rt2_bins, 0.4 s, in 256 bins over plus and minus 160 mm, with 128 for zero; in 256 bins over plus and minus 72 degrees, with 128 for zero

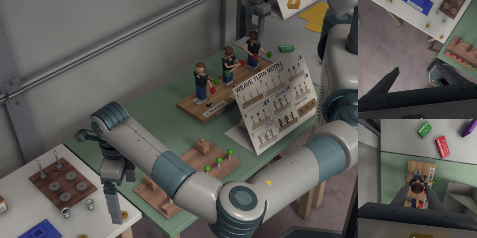R 354 -699 192, 0 0 -100, -79 62 0, 53. L 628 427 380, 0 0 -100, 0 -100 0, 128. Base. Camera 304 1227 1357, 16 -74 -65, -98 -17 -5

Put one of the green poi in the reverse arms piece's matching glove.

0 133 133 160 128 128 131 150 128 128 128 128 128 128 0 128 128 128
